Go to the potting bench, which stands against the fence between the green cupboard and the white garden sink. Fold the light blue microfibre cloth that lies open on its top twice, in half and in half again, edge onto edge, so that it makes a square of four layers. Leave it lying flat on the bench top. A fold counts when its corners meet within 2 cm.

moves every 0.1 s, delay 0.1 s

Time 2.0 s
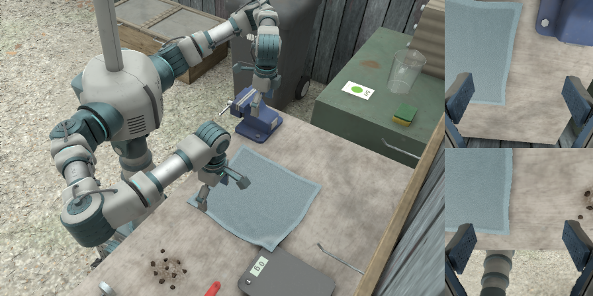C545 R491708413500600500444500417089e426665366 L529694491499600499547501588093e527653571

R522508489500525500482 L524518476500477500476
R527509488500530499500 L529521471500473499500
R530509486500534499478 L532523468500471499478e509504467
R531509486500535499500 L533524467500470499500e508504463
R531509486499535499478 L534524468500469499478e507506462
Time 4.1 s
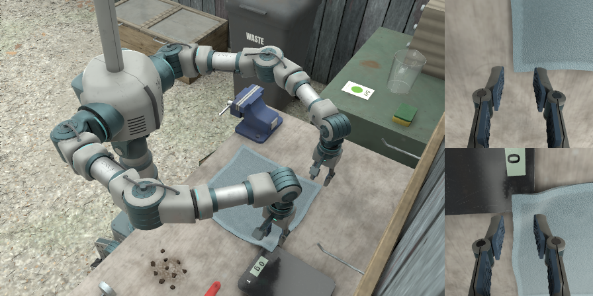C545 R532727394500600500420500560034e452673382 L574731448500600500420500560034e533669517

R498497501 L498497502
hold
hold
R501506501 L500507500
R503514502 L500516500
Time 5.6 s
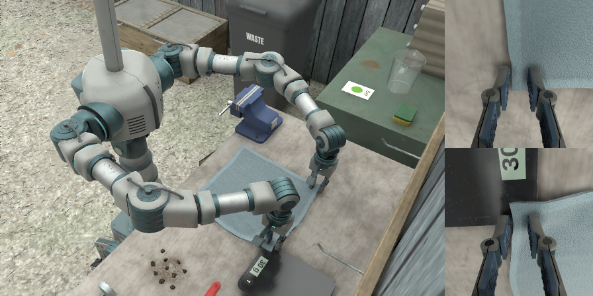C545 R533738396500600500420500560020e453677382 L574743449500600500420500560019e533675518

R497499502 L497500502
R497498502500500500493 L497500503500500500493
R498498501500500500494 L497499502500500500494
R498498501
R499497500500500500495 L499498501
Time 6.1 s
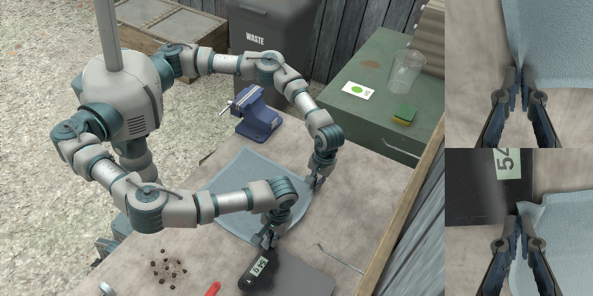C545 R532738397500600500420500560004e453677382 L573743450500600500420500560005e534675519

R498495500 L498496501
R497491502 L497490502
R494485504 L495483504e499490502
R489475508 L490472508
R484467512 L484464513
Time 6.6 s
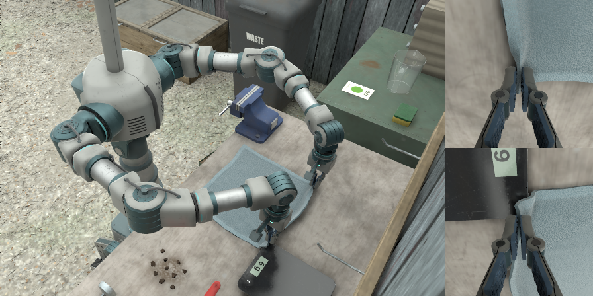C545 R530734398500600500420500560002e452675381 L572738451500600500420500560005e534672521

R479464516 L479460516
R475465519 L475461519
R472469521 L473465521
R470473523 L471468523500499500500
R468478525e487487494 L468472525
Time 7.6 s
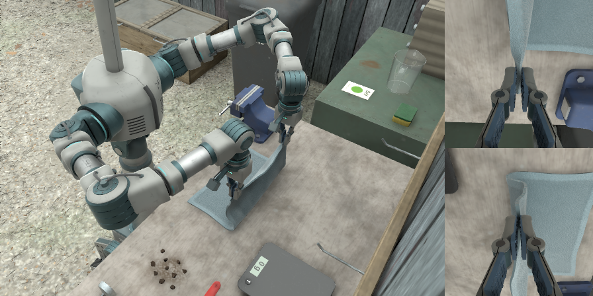C545 R504710418500600499420500560002e438660373 L546710471501600499420501559005e532654550

hold
hold
hold
hold
hold
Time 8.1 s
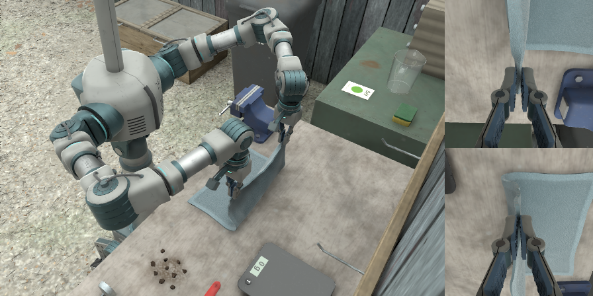C545 R504710418499600500420500560002e438660373 L546710471500600499420500559005e532654551

L499498499
hold
hold
hold
hold
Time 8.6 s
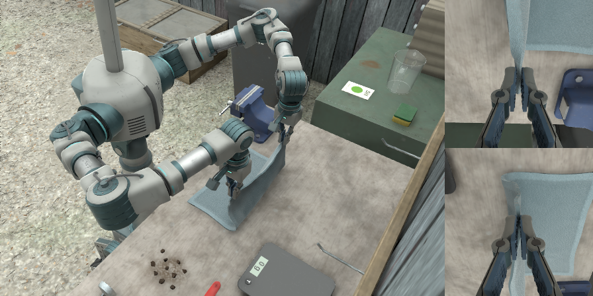C545 R504710418499600500420500560002e438660373 L546710471500600500420500559005e532654551

hold
hold
hold
hold
hold
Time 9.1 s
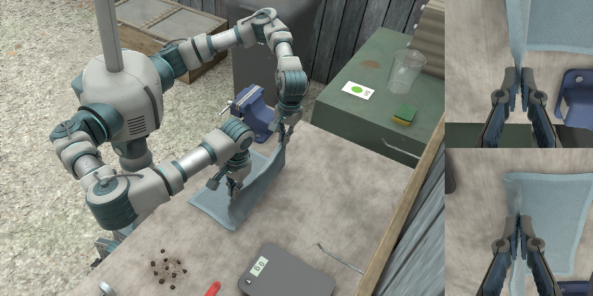C545 R504710418499600500420500560002e438660373 L546710471500600499420500559005e532654551

hold
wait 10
R490499507500500499500 L489499508e498496507
R480501515499500498500 L479500516500500499500
R472507521499499498500 L471506522499500498500
R469517524499499498500 L467514525498500498500
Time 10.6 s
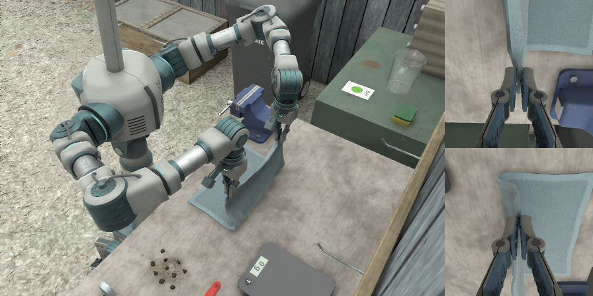C545 R500710421501600499420501560002e436659372 L542711474501600499420501559005e531652555

R471526522499500498500 L470524524499500498500
R474532520499500499500 L473531522499500498500
R475534519499500499500 L474534520499500499500
R476533518499500498500 L475533519499499499500e500514513
R479530516499499498500 L478530517499500499500e500512511
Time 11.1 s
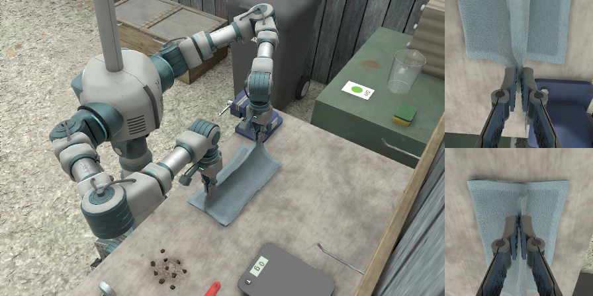C545 R485725433505600496420506559002e435665370 L526725486505600497420506559005e530659568

R482527513 L481527514499500499500e500510507
R487520509500500499500 L487520509e501508503
R491512505 L492512505500500499500e502508502
R494505503500500499500 L494504503e501504500
R496501502499500499520 L495501502500500500517
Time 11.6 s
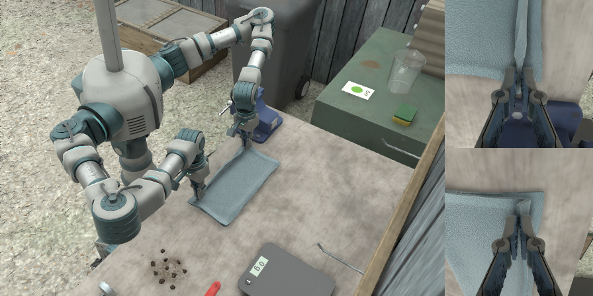C545 R477738439507600495419509559002e438671371 L518738493507600495420509559005e530664572

R496499502 L496499502
R495498502500500500536 L496498503500500500535
R495497503 L495496503
R495496503 L494495503
R496496502
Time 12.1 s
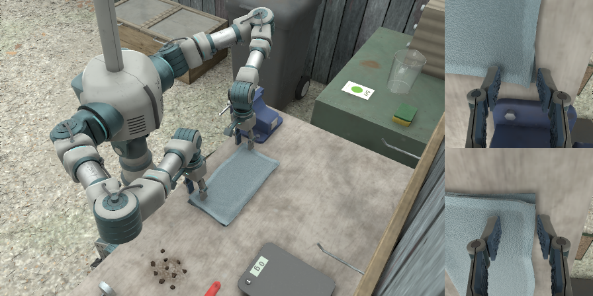C545 R475739440508600495420509559042e439671371 L516739495507600495420509559042e529664573

L498498500
hold
hold
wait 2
R499500499
Re499499499
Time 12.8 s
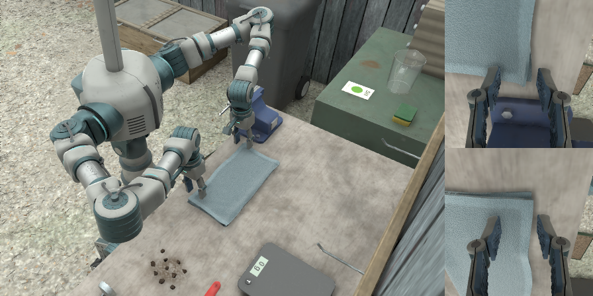C545 R475738441508600495420509559042e439670371 L515738495507600495420509559042e529664573

hold
R498498500
hold
L499497500
R499496500 L498490498
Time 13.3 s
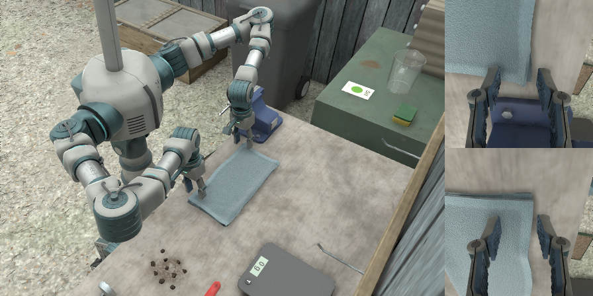C545 R474738441508600495420509559042e439670371 L515738495507600495420509559042e529664573

R499493500500499500500 L497482494500499500500
R499490499500494500500 L495474481500494500500
R498487499500488499503 L492471466501488499500
R498484498499479499500 L488475452502479499500e506472438
R498483498498471499503 L486482443502471499500e502473427
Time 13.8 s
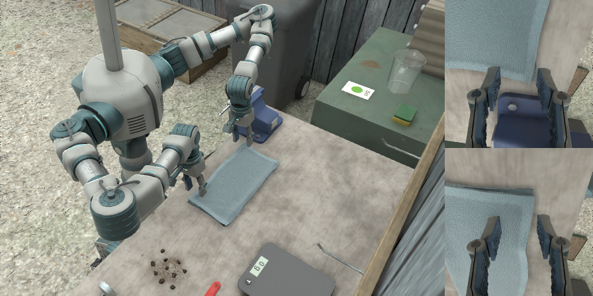C545 R475734441509600495414510551043e437668371 L514728487508600496414509551042e530657564

R498483498498466499500 L485489438502466498500e497480423
R498482498499464499500 L485495437501463498500e491487424
R497482498499464499500 L485499438501463499500
R498484497498463498500 L486501438501463499500
R498496495498463498500e488504494 L486505439501463498500
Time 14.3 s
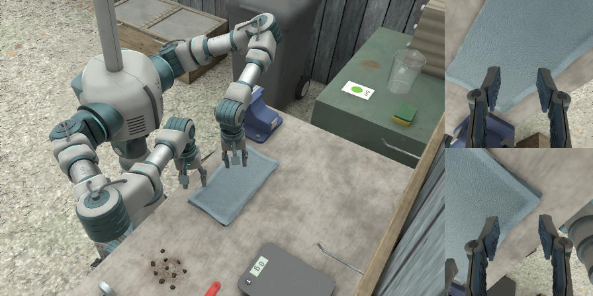C545 R474725440513599500401513490045e432664369 L506723454509599506401509491042e527647523

R498508495498463499500e489511492 L487508440501463498500
R498513496498465499500e492514494 L488510444500464498500
R499512498498468499500 L490512451500467498500
R500508500499476499500 L493510466500475498500
R500505502499484499500 L496508480499484499500
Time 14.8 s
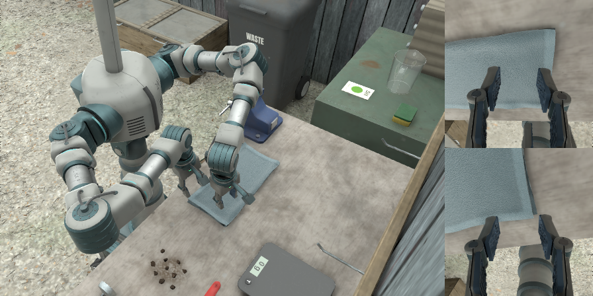C545 R473728437514599505425514435045e427669365 L499728424505599515425513435042e513653490

R500502503499492500500 L500504492499492499500
hold
R500498502500500500500
hold
hold
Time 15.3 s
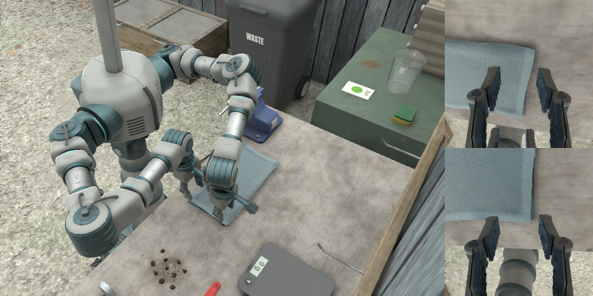C545 R474730437514599507440514421046e427671365 L498731416503599516441514421042e509656485

R499499501
L500499502
R500499502 L501499503
hold
hold
hold
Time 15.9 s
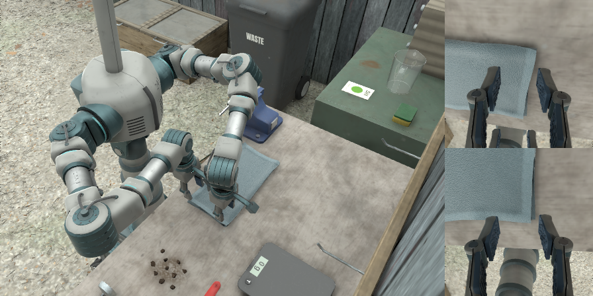C545 R474730437514599507440514421045e427671365 L498731416503599516440514421042e510656485

R497507502 L497506500
R495515502500501500500 L495514499499501500500
R495520501500502500500 L495519498499502500500
R497521500499502500500 L496520499500502501500
R498517501 L498517501
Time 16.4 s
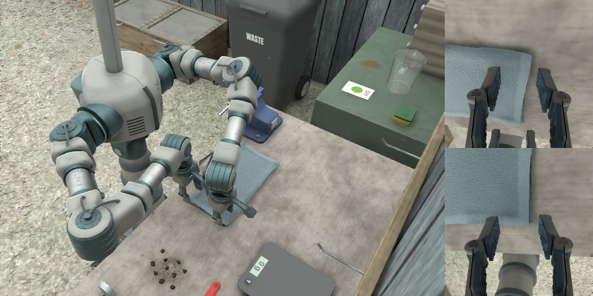C545 R472736437514599507439514422046e427675364 L497737415503599515439514422042e509659483

R499511502 L500511502
R500505503 L500505503
R501501503500500500490 L501500503499500499490
R502499504e503498502 L502499504
R502499504500500500482 L502499504500500500480
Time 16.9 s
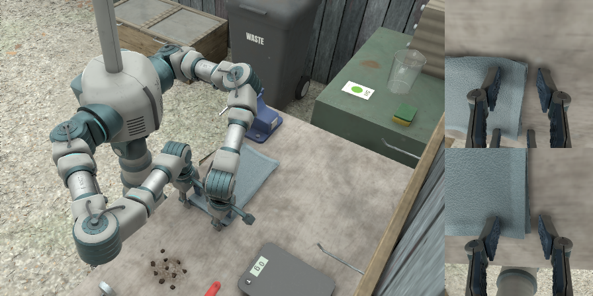C545 R472743437514599506438514422041e428679364 L496743415503599515438514422042e510662483

R502500503 L501499504
R501500503500500500490 L501500504500500500490
R501500503500500500490 L502500504
R501500503500500500491 L502500504500500500492
R501500502500500500493 L501500503500500500493
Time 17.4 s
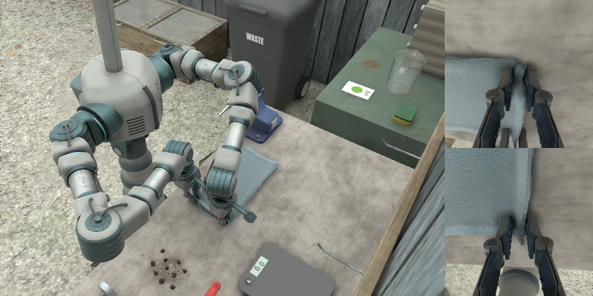C545 R473743439514599507438514422014e430678365 L498743417503599515439514422013e511662484

R500499502499500500495
L500499501
R499497501 L500497501
R500491503 L501492503499500501500
R502485505499500501500 L503484506
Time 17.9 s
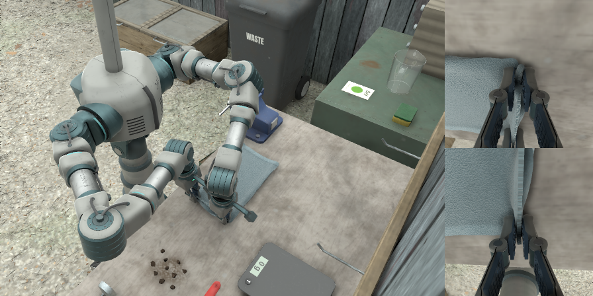C545 R473742439514599506439514422006e430678366 L498742417503599515439514422008e511662484

R506475511498500502500 L506474511498500501500
R510466517498500502500 L509467516497500502500
R514462521497500502500 L514464521497500502500
R516463524497500502500e525474523 L516464524497500503500
R517466527497500502500e526474527 L518466527497500503500
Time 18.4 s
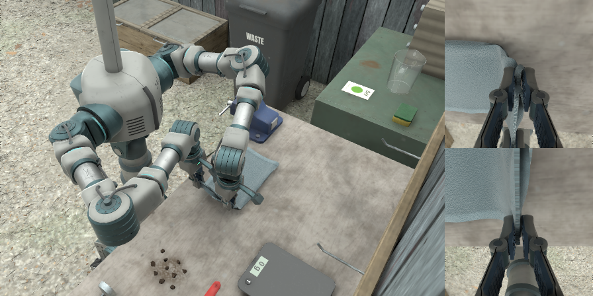C545 R478728445511599503438509422006e439668372 L502729423501599511438509422008e516653494

R519469530497500503500 L519469528497500503500
R521473532497499503500 L520474530497499502500e512488535
R521479532497499502500 L521479531498499502500e511491536
R517486527498500501500 L518486527498500502500
R512493520499500501500 L513493520499500502500
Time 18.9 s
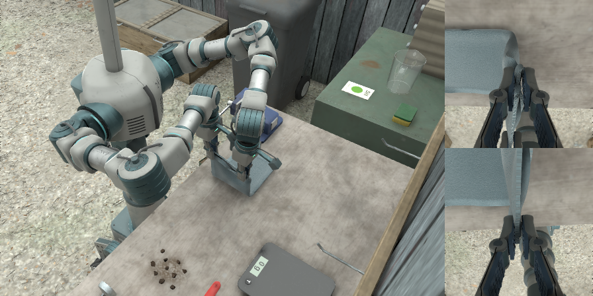C545 R489713461506600497439501421006e454656390 L513714439496600505439501421008e524645515

R506497510 L507497510
hold
R498499499500500499500
hold
hold
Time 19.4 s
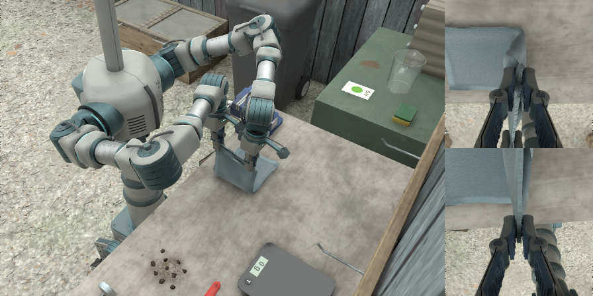C545 R493712466505600496438500421006e458655395 L517712444494600504439499421008e526645521

hold
hold
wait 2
R505498508499500501500 L504499508499500500500
R512500518 L511500517498501501500
R517506527498501502500 L517506525497501502500
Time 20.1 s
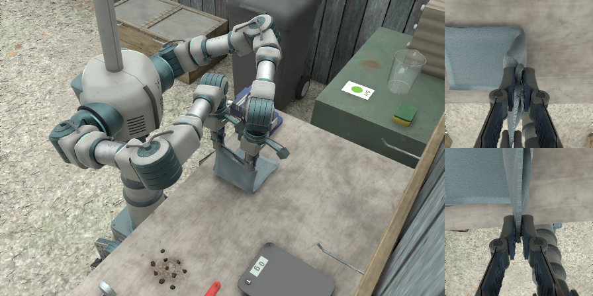C545 R494711467505600495438499421006e459655397 L518712445494600504439500421008e526646523

R520513531497501502500 L520515529497501502500
R520521530497501502500 L519522528498501502500
R518527527498501502500 L517526525498501502500
R516530524498500501500 L516528523497501502500
R515530523497500501500 L514528521497501502500e506517522
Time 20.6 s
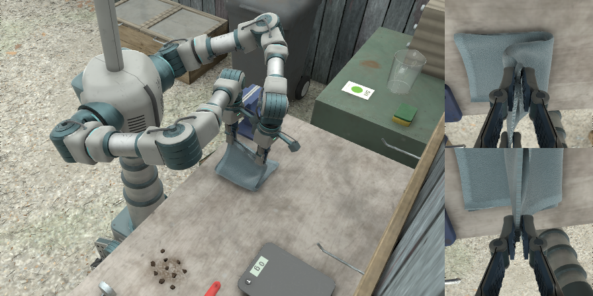C545 R503719481501600491437493422006e470660415 L527720458491600500437494422008e532653539

R512528520498501501500 L512526518498501501500
R510524517499501501500 L510522515498500501500
R507517511499500501500 L507516510498500501500
R504511507499500500500 L504510507
R501505504 L502503504
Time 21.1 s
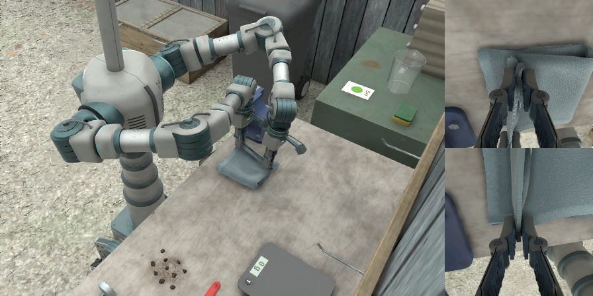C545 R512735492497599486437488423006e476669430 L535736469487599495436488424008e534661549

R500500502500500499516 L501499502500500500514
R500498503 L501498502
R501498504500500500529 L501498503500500500533
R502497504 L502497504
R502496503 L502496503
